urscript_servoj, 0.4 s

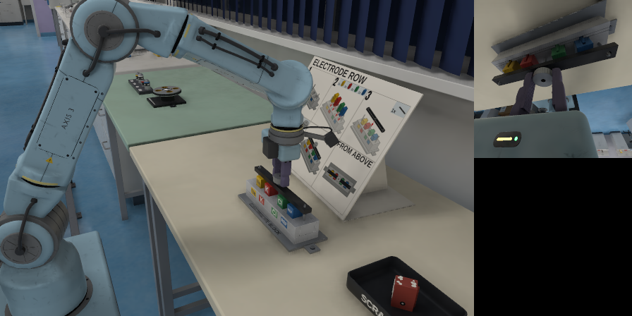R joints 16 22 2 95 -21 74 152, 539 -118 99, 0 0 -100, -10 -99 0, 28. Torso joints 385. Base. Camera 153 -727 484, 38 82 -43, 91 -42 -1
servoj([0.2719, 0.3891, 0.0385, 1.6634, -0.3700, 1.2862, 2.6568])
rq_move(155)
set_torso([0.385])
set_base([0.000, 0.000, 0.0000])

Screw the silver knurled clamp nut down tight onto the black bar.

servoj([0.2396, 0.3818, -0.0087, 1.6778, -0.3463, 1.2773, 2.8378])
rq_move(255)
set_base([0.000, 0.000, 0.0001])
